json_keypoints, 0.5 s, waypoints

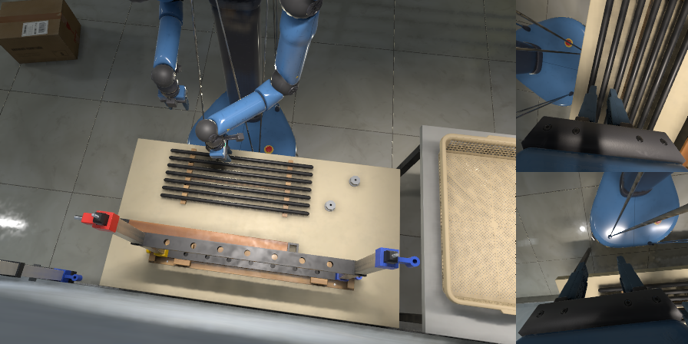R 140 -209 737, -7 0 -100, -8 100 1, 54. L 310 8 698, -3 21 -98, 100 6 -2, 22. Base. Camera 819 217 2010, -33 -6 -94, -13 99 -2
{"right": {"points": [148.2, -209.2, 856.8, 143.1, -246.1, 736.9, 137.1, -172.4, 737.2]}, "left": {"points": [313.4, -16.8, 815.2, 330.9, 9.6, 697.7, 289.4, 7.2, 698.3]}, "base": [0.0, 0.0, 0.000]}

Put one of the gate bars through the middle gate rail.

{"right": {"points": [148.2, -209.1, 856.8, 143.2, -246.0, 736.9, 137.1, -172.3, 737.3]}, "left": {"points": [284.9, -26.4, 771.9, 305.7, 7.0, 656.6, 264.1, 7.1, 656.7]}, "base": [0.0, 0.1, 0.000]}
